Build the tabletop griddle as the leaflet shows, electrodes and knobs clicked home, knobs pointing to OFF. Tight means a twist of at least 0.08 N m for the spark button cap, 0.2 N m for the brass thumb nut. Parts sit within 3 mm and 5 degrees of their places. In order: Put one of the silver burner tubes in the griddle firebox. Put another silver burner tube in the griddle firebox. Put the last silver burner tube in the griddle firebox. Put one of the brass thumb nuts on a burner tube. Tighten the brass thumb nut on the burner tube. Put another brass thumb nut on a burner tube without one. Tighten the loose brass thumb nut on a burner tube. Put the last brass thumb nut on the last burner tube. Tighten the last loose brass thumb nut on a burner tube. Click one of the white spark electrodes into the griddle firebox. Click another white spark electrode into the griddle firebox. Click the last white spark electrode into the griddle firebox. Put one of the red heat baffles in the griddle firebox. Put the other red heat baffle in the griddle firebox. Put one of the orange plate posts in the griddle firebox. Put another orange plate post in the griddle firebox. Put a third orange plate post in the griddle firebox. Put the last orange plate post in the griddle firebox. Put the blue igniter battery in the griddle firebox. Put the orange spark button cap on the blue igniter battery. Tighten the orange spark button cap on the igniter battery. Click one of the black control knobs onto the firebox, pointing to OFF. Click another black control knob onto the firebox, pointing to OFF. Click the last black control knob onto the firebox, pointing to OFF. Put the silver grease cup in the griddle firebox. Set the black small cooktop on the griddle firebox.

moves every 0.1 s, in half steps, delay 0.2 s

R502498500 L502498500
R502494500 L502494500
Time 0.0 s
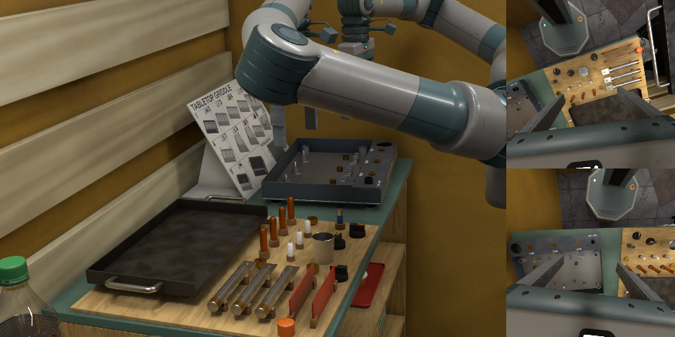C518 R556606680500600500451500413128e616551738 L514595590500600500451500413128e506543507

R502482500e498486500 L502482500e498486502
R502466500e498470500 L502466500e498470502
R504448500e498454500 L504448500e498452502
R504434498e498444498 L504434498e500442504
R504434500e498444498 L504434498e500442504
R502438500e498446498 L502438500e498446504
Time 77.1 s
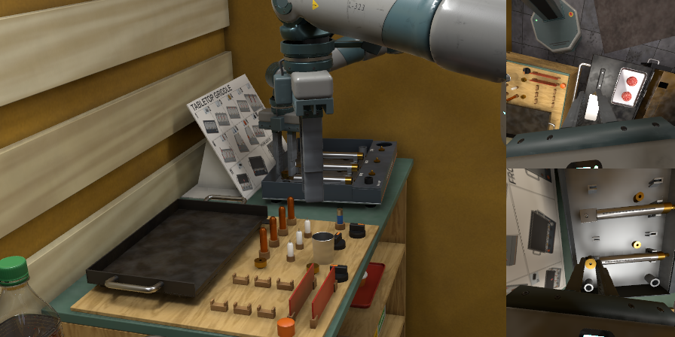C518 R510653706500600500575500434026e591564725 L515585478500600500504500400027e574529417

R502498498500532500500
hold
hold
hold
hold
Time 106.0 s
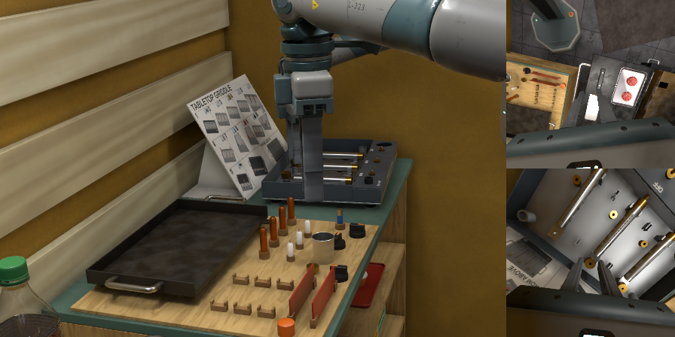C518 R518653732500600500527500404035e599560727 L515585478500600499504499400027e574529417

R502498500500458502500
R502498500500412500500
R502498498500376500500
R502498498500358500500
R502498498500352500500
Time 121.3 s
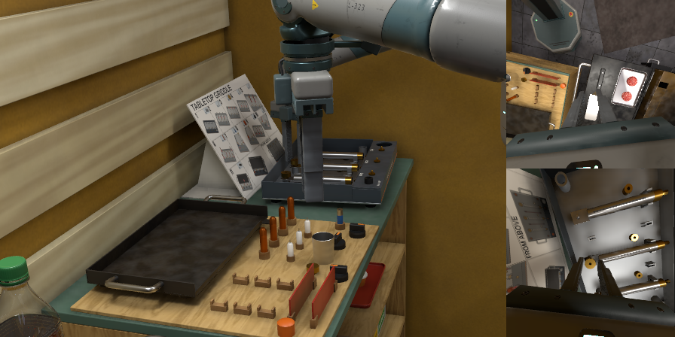C518 R518653732500600500589500455035e599561727 L515585478500600499504499400027e574529417

R502498500500350500500
R502496498500348502500
R502496498500348502500
R502496498500348500500
R502498498500350500500
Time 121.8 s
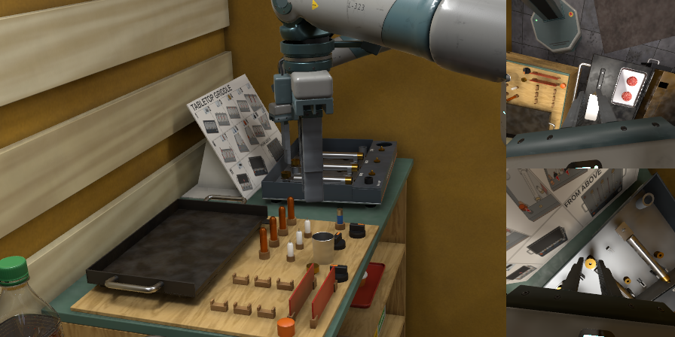C518 R518653733500600500584500554035e600561728 L515585478500600499504499400027e574529417

R502498498500350500500
R502498498500350500500
R502498498500348500500e492498499
R502496498500348500500
R502496498500348500500
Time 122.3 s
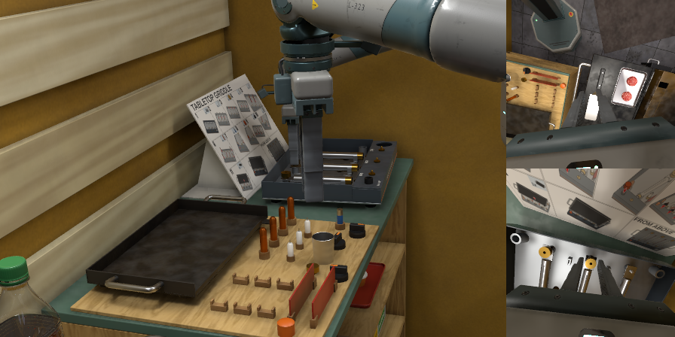C518 R518653733500600500496500600035e599561727 L515585478500600499504499400027e574529417

R502496498500350500500
R502498500500350500500
R502498500500350500500
R502498500500348500500
R502496498500348500500
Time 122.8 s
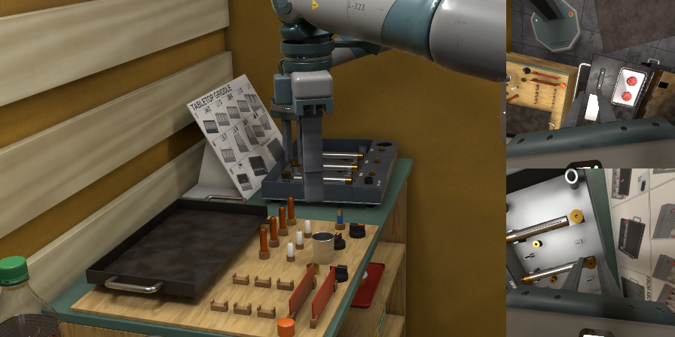C518 R518653732500600500417500556035e599561727 L515585478500600500504500400027e574529417

R502496498500370500500e490496499
R502496498500406500465
R502496498500444500500
R502498498500472500500
hold
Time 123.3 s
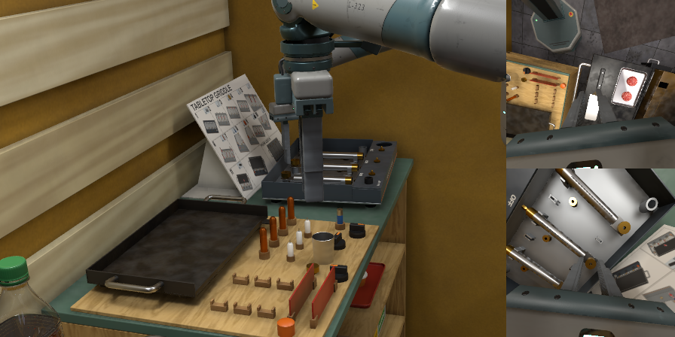C518 R518653733500600500407500462026e599560727 L515585478500600499504499400027e574529417

hold
R502498498500528500500
R502498498500576500500
R502498498500618500500
R504498498500642500500
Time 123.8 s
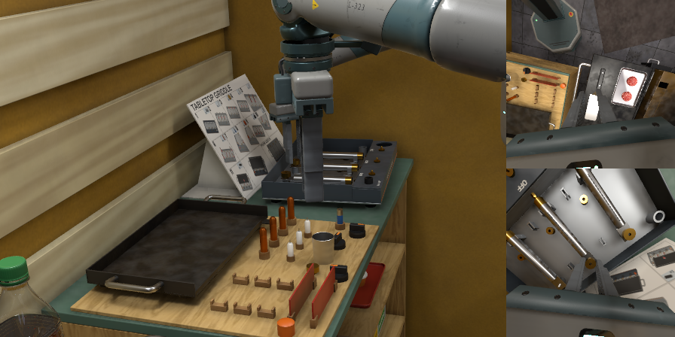C518 R518653733500600500408500461026e599560727 L515585478500600500504500400027e574529417

R504498498500650500500
R504498498500652500500
R504498498500652500500
R504498498500654500500
R504498498500654500500e492498499
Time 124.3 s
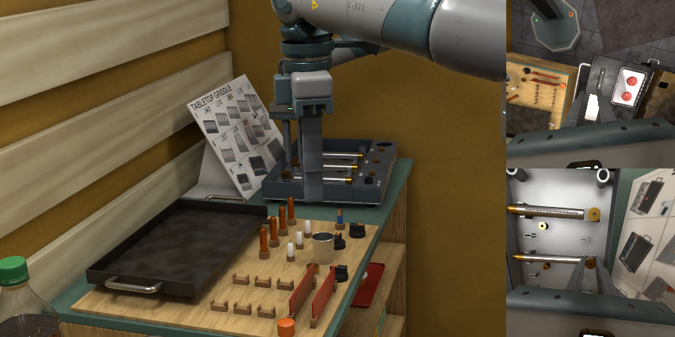C518 R518653733500600500415500553026e599561727 L515585478500600499504499400027e574529417

R504498498500654500500
R504498498500654500500
R504498498500654500500
R504498498500654500500
R504498498500654500500
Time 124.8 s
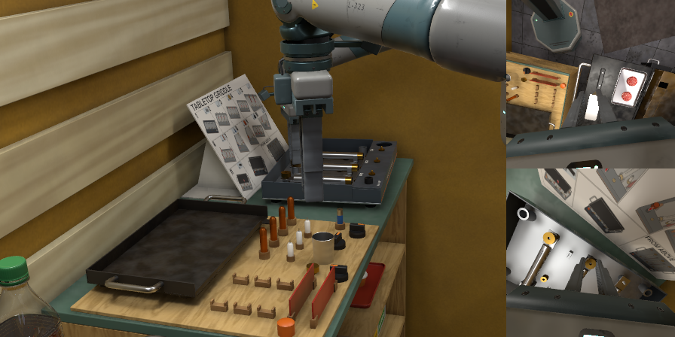C518 R518653733500600500505500600026e599561727 L515585478500600499504499400027e574529417

R504498498500650500500
R504498498500626500500
R504498498500594500500
R504498498500570500500
R504498498500558500500e492498499
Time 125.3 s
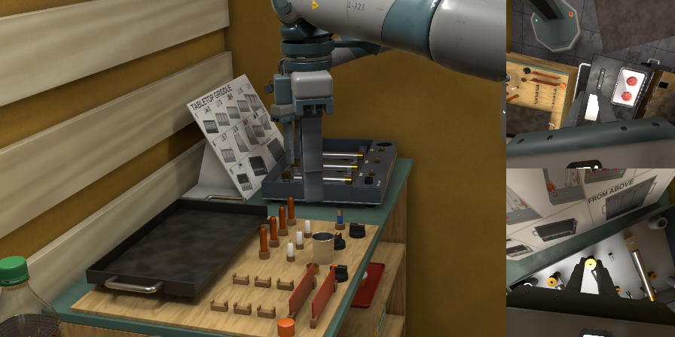C518 R518653733500600500586500551026e599561727 L515585478500600499504499400027e574529417

R504498498500552500500
R504498498500550500500
R504498498500550500500
R504498498500550500500
R504498498500552500500
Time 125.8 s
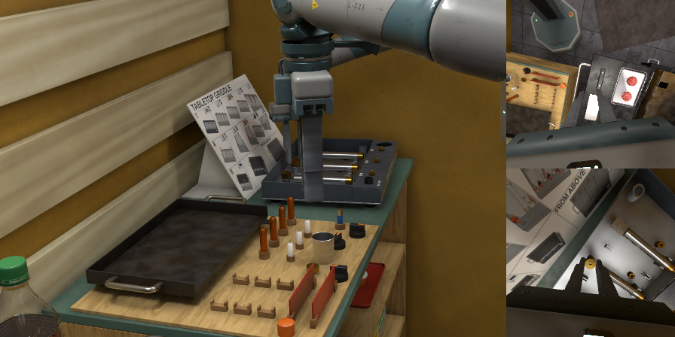C518 R518653733500600500599500514026e599561727 L515585478500600499504499400027e574529417

R504498498500550500500
R504498498500542500500
R504498500500532500500
R504498500500524500500
R504498500500518500500
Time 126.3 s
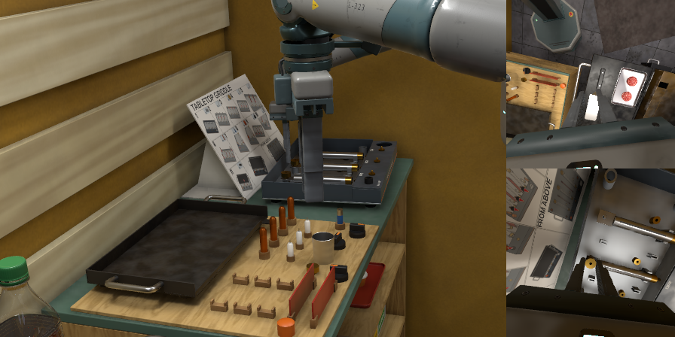C518 R518653732500600500598500481025e599561727 L515585478500600500504500400027e574529417

R504498498500516500500
R504498498500516500500
R504498498500526500500
R504498498500536498500
R504498498500536498500
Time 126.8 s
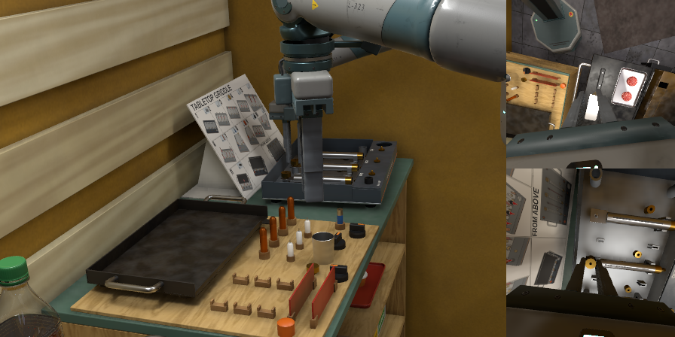C518 R518653733499600500595500468024e600561728 L515585478500600499504499400027e574529417

R504498500500530498500
R504498500500524500500
R502496498500492500500
hold
hold
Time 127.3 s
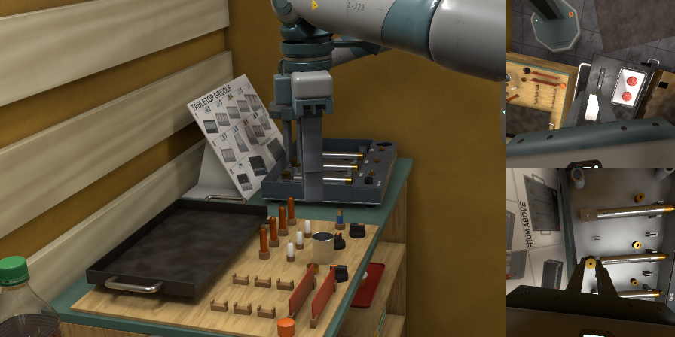C518 R518653733500600500587500450024e599561727 L515585478500600500504500400027e574529417

hold
hold
R502496498500522500500
R502496498500542500500
R502496498500544500500
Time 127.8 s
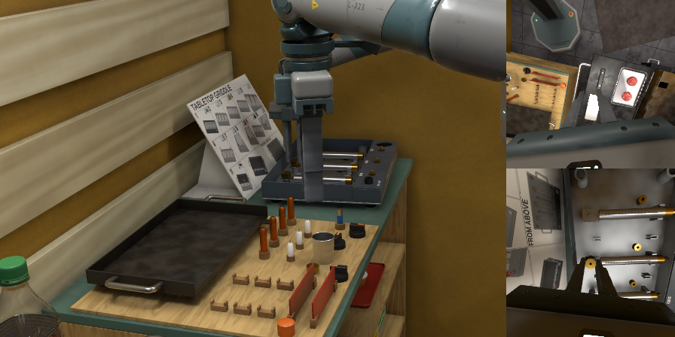C518 R518653733500600500590500455024e599561727 L515585478500600499504499400027e574529417

hold
hold
hold
hold
hold
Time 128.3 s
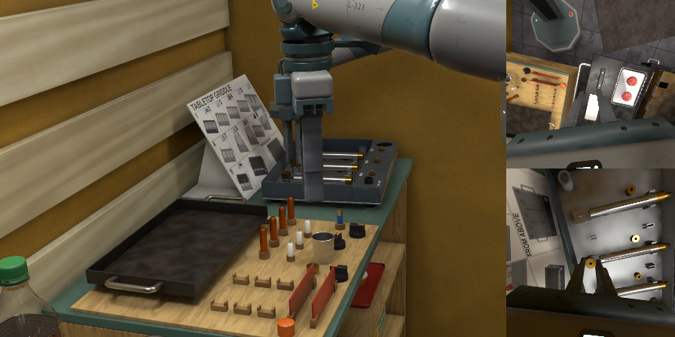C518 R518653733500600500580500440024e599561727 L515585478500600499504499400027e574529417

R504496498500504500516
hold
hold
R502498498
R502492500
R502480500
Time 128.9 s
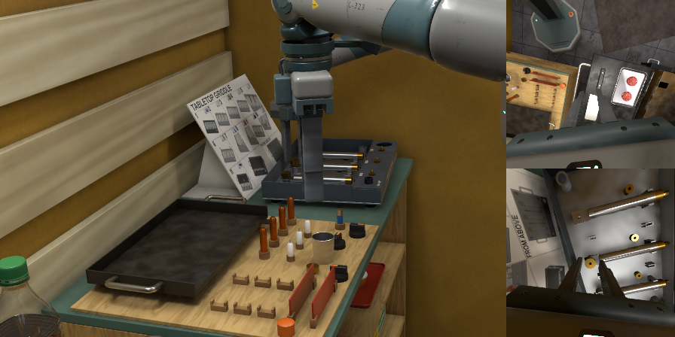C518 R518653732500600500579500438040e599561727 L515585478500600500504500400027e574529417

R502454494
R503424482
R504408448500496502500
R506412403500490502500
R507432361502476500500
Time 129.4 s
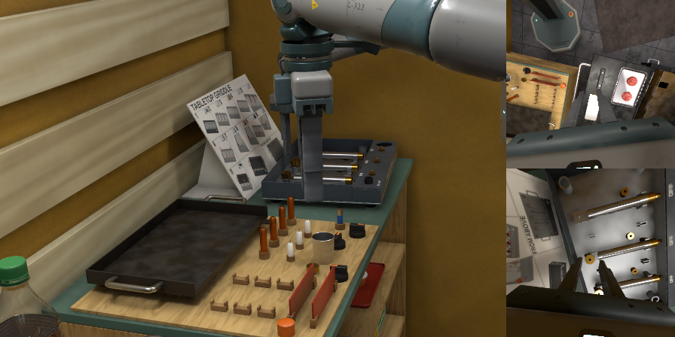C518 R518644730500600500579500438040e602559728 L515585478500600499504499400027e574529417

R507456333502458500500
R508476321500436498500
R509488317500416498500e445506484
R509496315498400498500e432504479
R511498313498390498500
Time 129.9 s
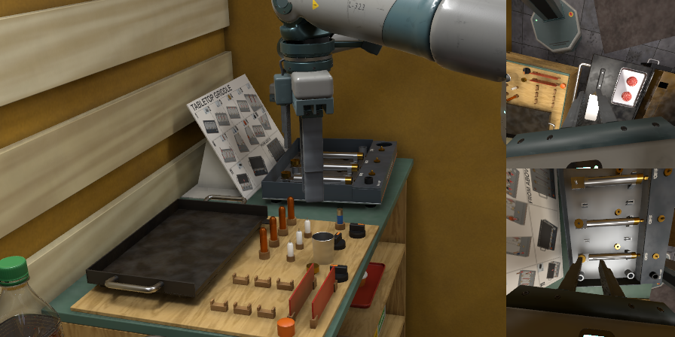C518 R518635699499600501594501465040e599558727 L515585478500600500504500400027e574529417

R511498313498384498500
R511498313500380498500
R509498313500380500500
R509500313500380500500
R509500315498380500500e373516422
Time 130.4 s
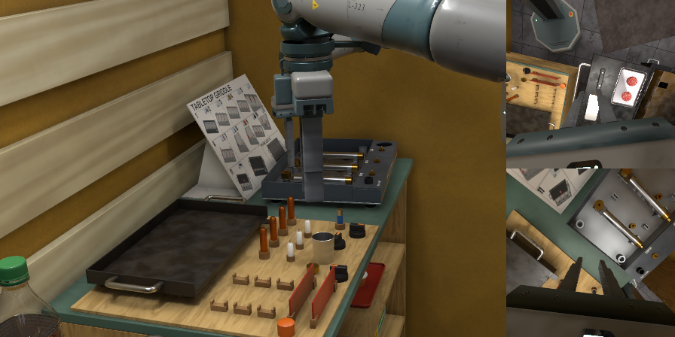C518 R520635663500600501591500542040e581561721 L515585478500600499504499400027e574529417

R509498315498380498500e366512407
R509498317498380498500e367510396
R511498315500380498500e366510382
R511500315500386500500
R509500315500394500500
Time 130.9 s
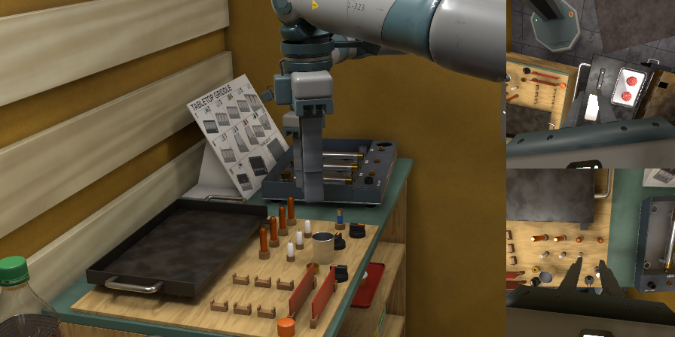C518 R520635629500600501538499593040e560563708 L515585478500600499504499400027e574529417

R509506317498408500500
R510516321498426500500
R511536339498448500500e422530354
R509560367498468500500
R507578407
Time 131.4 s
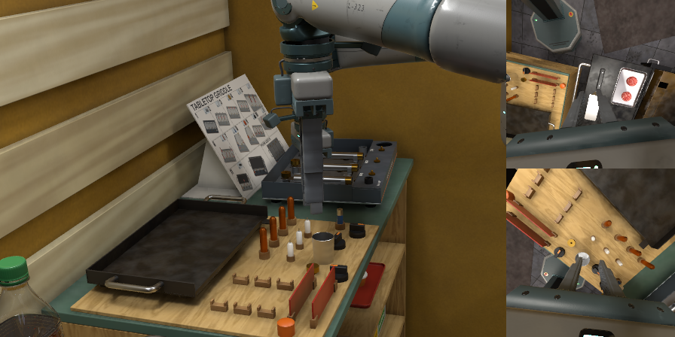C518 R522638590500600501470499595040e533567673 L515585477500600500504500400027e574529417

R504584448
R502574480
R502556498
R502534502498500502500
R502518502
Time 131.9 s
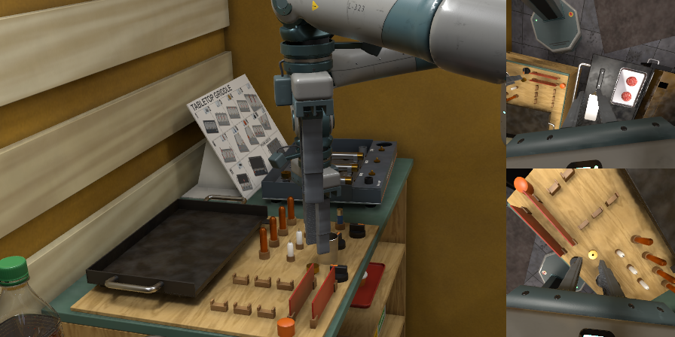C518 R522652578500600501463500593040e529577661 L515585477500600500504500400027e574529417

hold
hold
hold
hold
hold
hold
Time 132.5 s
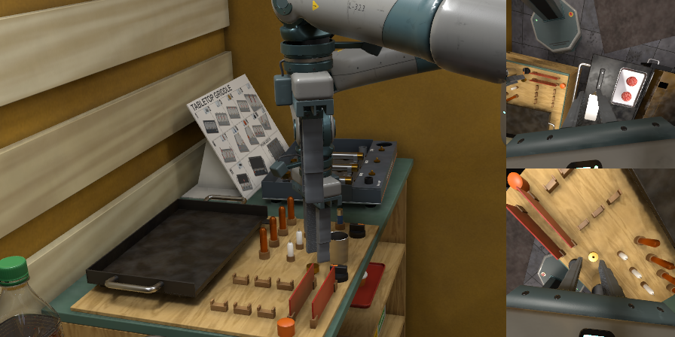C518 R522655578500600500463500593040e530578661 L515585477500600500504500400027e574529417

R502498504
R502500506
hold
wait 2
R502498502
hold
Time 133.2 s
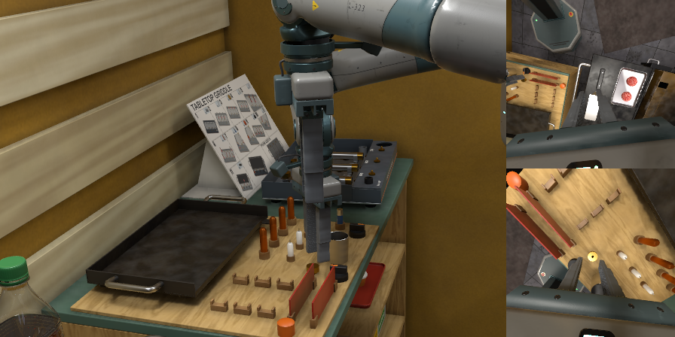C518 R522655578500600500463500593040e530578662 L515585477500600500504500400027e574529417

hold
R498504502
R492510501
R488522501
R486532501
R490532501
R494526500
hold
